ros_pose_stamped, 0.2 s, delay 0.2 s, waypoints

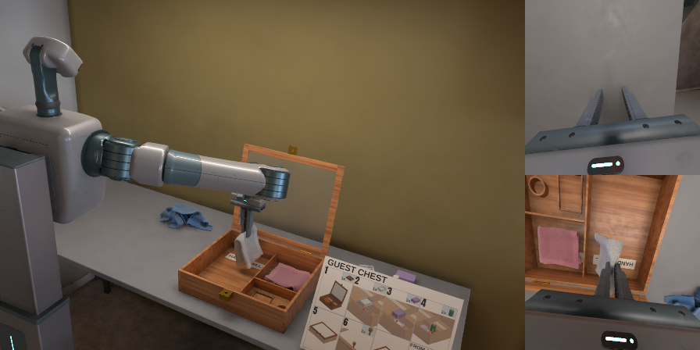R 540 -424 159, -1 1 -100, 8 100 0, 9. L 507 439 122, -1 0 -100, -100 8 1, 44. Base. Camera -888 -1053 1064, 86 35 -39, 40 -92 6
right_pose: {position: {x: 0.5400, y: -0.4239, z: 0.1594}, orientation: {x: -0.040, y: -0.999, z: -0.003, w: 0.004}}
right_gripper: {position: 0.0092}
left_pose: {position: {x: 0.5068, y: 0.4387, z: 0.1219}, orientation: {x: 0.680, y: -0.733, z: -0.003, w: 0.001}}
left_gripper: {position: 0.0442}
base: {forward: 0.0000, left: 0.0000, turn_left: 0.000}

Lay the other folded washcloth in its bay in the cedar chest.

right_pose: {position: {x: 0.5299, y: -0.5264, z: 0.1294}, orientation: {x: -0.058, y: -0.998, z: 0.000, w: 0.001}}
right_gripper: {position: 0.0044}
left_pose: {position: {x: 0.5068, y: 0.4388, z: 0.1218}, orientation: {x: 0.680, y: -0.733, z: -0.008, w: 0.007}}
base: {forward: 0.0002, left: -0.0003, turn_left: 0.000}
